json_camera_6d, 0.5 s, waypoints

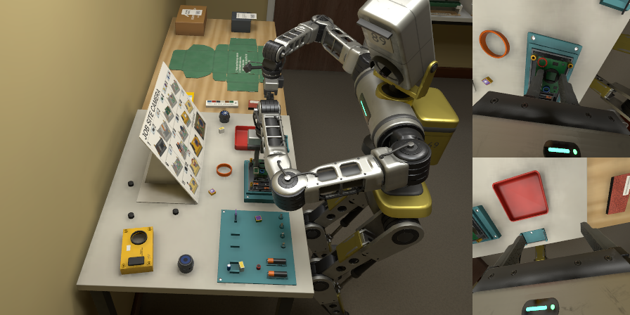R 115 -197 1453, -4 74 67, 2 -67 74, 110. L 88 17 1305, -4 75 66, 100 4 1, 31. Base. Camera 942, 4 -74 -67
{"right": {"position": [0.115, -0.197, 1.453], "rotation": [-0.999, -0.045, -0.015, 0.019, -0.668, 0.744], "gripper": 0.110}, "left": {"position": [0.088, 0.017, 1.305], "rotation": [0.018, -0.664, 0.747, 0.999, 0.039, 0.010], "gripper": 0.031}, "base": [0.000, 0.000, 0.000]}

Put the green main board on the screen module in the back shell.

{"right": {"position": [0.115, -0.197, 1.453], "rotation": [-0.999, -0.045, -0.015, 0.019, -0.668, 0.744], "gripper": 0.110}, "left": {"position": [0.086, 0.032, 1.317], "rotation": [0.018, -0.664, 0.748, 0.999, 0.040, 0.011], "gripper": 0.001}, "base": [0.000, 0.000, 0.000]}
